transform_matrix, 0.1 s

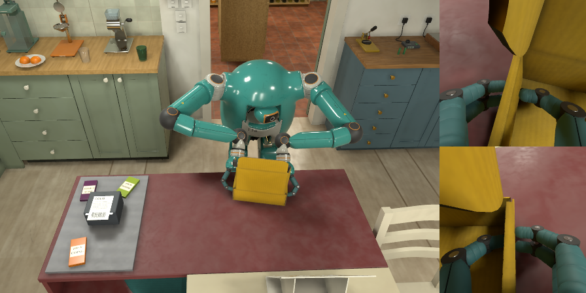R 519 -166 22, 71 -12 -70, -17 -99 0, 9, tips 0 -16 130, 12 10 131, -12 10 131. L 557 39 20, 71 -3 -71, -2 -100 3, 16, tips 0 17 128, 12 -15 130, -12 -18 130. Base. Camera 1515 -277 1113, -76 4 -64, 5 100 0
right matrix: 0.686 -0.170 0.708 0.519 -0.119 -0.985 -0.121 -0.166 0.718 -0.001 -0.696 0.022; gripper: 0.009; thumb: 0.000 -0.016 0.130; index: 0.012 0.010 0.131; middle: -0.012 0.010 0.131
left matrix: 0.708 -0.015 0.706 0.557 0.007 -1.000 -0.029 0.039 0.707 0.026 -0.707 0.020; gripper: 0.016; thumb: 0.000 0.017 0.128; index: 0.012 -0.015 0.130; middle: -0.012 -0.018 0.130
base: 0.000 0.000 0.000

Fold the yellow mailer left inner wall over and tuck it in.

right matrix: 0.682 -0.169 0.711 0.519 -0.118 -0.986 -0.121 -0.167 0.722 -0.001 -0.692 0.020; gripper: 0.004; thumb: 0.000 -0.011 0.130; index: 0.012 0.011 0.131; middle: -0.012 0.010 0.130
left matrix: 0.708 -0.014 0.706 0.557 0.008 -1.000 -0.028 0.039 0.706 0.025 -0.707 0.020; gripper: 0.014; thumb: 0.000 0.016 0.129; index: 0.012 -0.014 0.129; middle: -0.012 -0.015 0.129
